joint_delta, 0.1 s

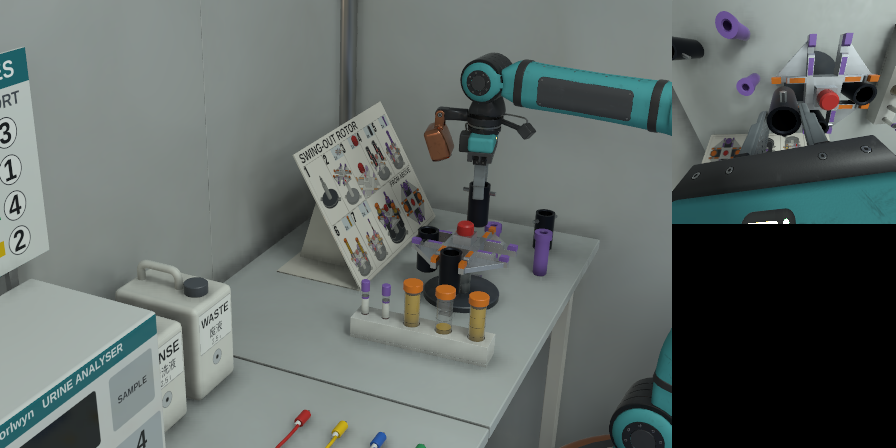R joints -1 -19 109 0 90 -17, 456 6 1041, 0 0 -100, -31 95 0, 41. Camera -252 1646 1730, 49 -77 -40, -84 -54 1

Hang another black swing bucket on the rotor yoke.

R500499512500488499492
